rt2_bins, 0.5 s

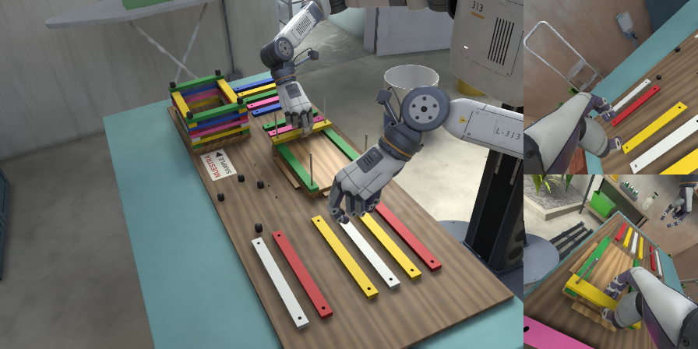R 489 -243 62, -1 0 -100, 1 100 0, 19, tips 15 29 124, 23 62 126, 6 63 125, -10 42 56, -22 41 51. L 600 220 188, 0 0 -100, -99 10 0, 36, tips 15 -21 124, 24 -72 125, 6 -72 125, -10 -40 66, -21 -39 59. Base. Camera 922 716 756, -23 -75 -63, -92 37 -10

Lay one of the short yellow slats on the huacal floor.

0 128 128 127 128 128 128 157 127 113 131 129 141 130 128 138 130 128 126 130 129 126 130 128 128 128 128 128 128 160 128 128 128 128 128 128 128 128 128 128 128 128 128 128 128 128 128 128
